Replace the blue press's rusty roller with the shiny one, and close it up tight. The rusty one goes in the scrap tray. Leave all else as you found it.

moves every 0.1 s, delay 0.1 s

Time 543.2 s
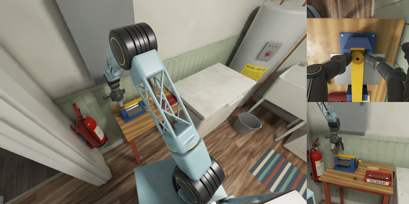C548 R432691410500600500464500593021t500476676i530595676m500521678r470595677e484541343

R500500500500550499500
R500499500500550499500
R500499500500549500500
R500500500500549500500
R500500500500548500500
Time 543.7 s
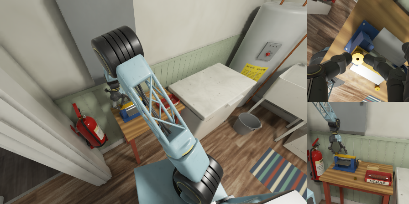C548 R432691410500600500562500578022t500476676i530595676m500521678r470595677e473543335

R500500500500548500500e479506483
R500500500500548500500
R500500499500548499500
R500500499500548499500
R500500500500548500500
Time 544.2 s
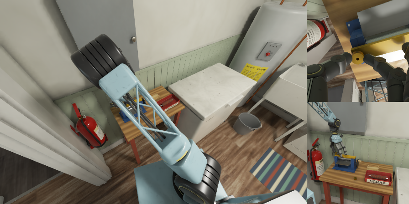C548 R433691410501600500600499507021t500476675i530595676m500521678r470595677e463546326

R500500500500548500500
R500500499500547500500
R500500499500546500500
R500500499500546500500
R500500500500546500500m500483494
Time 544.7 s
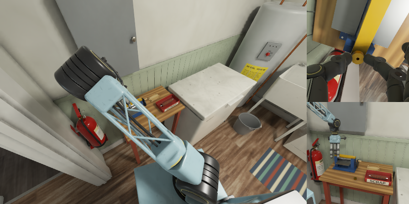C548 R433690410500600500567500426021t500476675i530595676m500521678r470595677e454552319

R500500500499535500500t500505498m500492497
Rt500499500m500499500
R500500500500503500500m500501500
R500499499t500499500
R500499499500487500500t500499500m500501500
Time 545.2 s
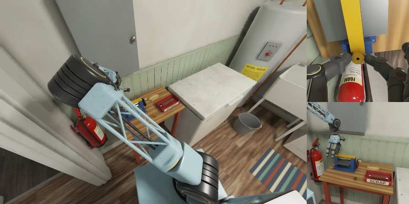C548 R433690410500600500540500409025t500475676i530595676m500523678r470595677e451554317

R501500500500468500500t500499500
R501499501501457500500t500495500i500504498m500505500r500504498
R501499500501453500500t500494500i500516491m500505500r500516491
R500499500500453500500i500522487r500518489
R500500500500453500500t500498500i500519488r500518489
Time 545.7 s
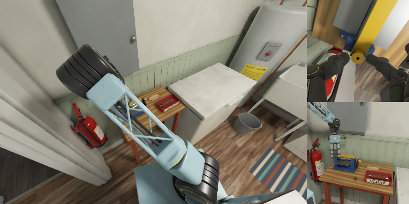C548 R433690410500600500593500462035t500469676i530609669m500528678r470607670e459548323

R500500500500453500500i500514490r500515489
R501499499500452500500t500501500i500509493r500511491e516492512
R500499500500452501500
R500499500500452501500i500503497
R501500500500452500500r500508493
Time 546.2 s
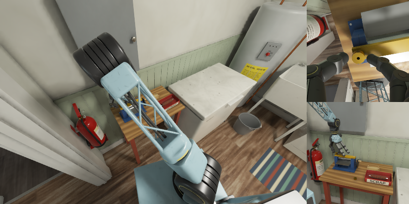C548 R432690410500600500586500551036t500469676i530623659m500528678r470618663e468544330

R501500500500452500500
R500499500500452500500i500503497r500505496
R501499500500452500500i500504496r500502498
R501500500500451500500
R500500500500450500500
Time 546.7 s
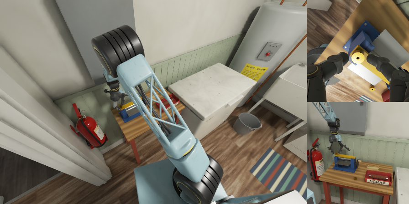C548 R432690409501600500511499599036t500469676i530622659m500528678r470625657e478541338

R500500500500450501500i500503497
R500499500499450501500
R501499500499450500500
R501500500500450500500
R500501500500450500500
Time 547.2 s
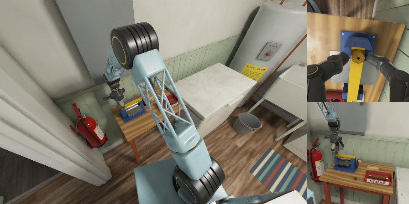C548 R432690409500600500424500565036t500469676i530621660m500528678r470625657e489541346

R500500500500450500500
R500500500500450500500
R501500500500450500500i500503497
R501500500500450500500
R500500500500451500500
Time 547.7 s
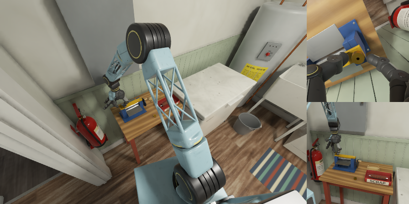C548 R432690409500600500403500475036t500469676i530620661m500528678r470625657e498542354

R500500500499452500500i500503497
R500500500499453500500
R500500501500453500500
R501500500500452500500i500503497
R500501499500452500500
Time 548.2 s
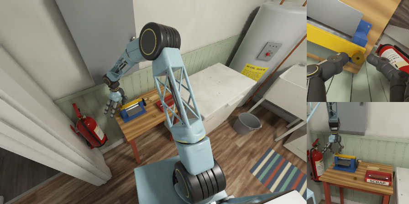C548 R432690409500600500462500408036t500469676i530619662m500528678r470625657e508546363

R500501500500452500500i500503497
R500500500500452500500i500503497
R500500500500453500500i500503497
R500500500499454500500i500508493m500499500
R500501500499454500500t500504500m500495500
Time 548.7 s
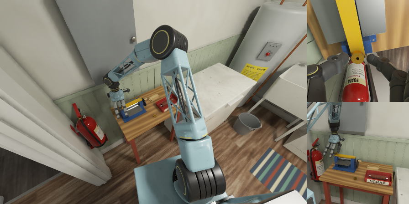C548 R432690409500600500557500418035t500469676i530618663m500528678r470625657e517552371

R501501500500454500500t500505500m500494500
R500501499500462500500t500505500m500494500
R500500499500480500500t500505500m500494500
R500500500t500505500m500494500
R500500500500500500500t500501500m500496499r500499501
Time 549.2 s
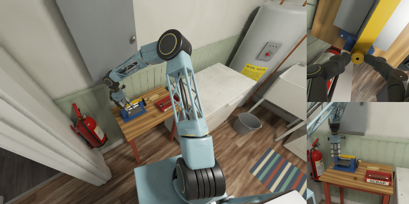C548 R432690409500600500587500451024t500474676i530622660m500522679r470625657e522556375

R500500500t500505498i500501499m500490496r500496504
R500500500500507500500t500510496i500496503m500484493r500493506
R500500500500525500500t500511496i500493506m500482493r500493506
R499500500500541500500t500512496i500492506m500481493r500492506
R499499500500546500500i500494504r500492506
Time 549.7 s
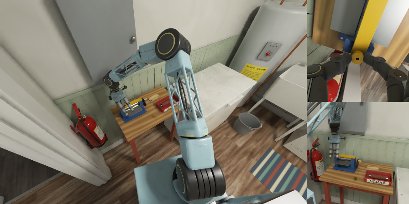C548 R432691409500600500565500424022t500475676i530614666m500520678r470617663e519554372

R499499500501546500500i500495503r500492506
R500499500501547500500i500494504r500492505
R500499500500548500500i500493504r500492505
R500499500500548500500r500493504
R500499500501548500500i500496502m500482493r500493504
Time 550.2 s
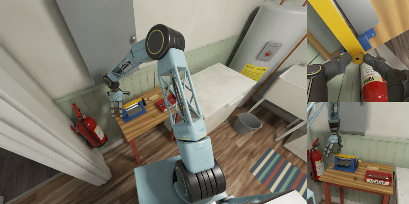C548 R432691409500600500481500402022t500476676i530604672m500520678r470605671e510547364

R499499500501548500500i500496502r500494503
R500499501500548500500i500495502r500495502
R500499501500548500500r500496502
R500499500500548500500i500496502r500496502
R500499500500549500500i500496502r500496502
